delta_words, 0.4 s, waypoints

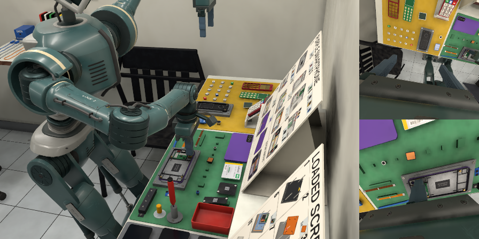R -15 721 1008, 1 100 0, -30 0 -95, 0. L 70 439 1369, 0 100 0, -29 0 -96, 110. Base. Camera 759, -3 51 86, 100 7 0

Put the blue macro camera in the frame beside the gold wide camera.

R right 17 up 7 near 145 ccw 2 tipleft 1 open 17 L right 0 B500500500
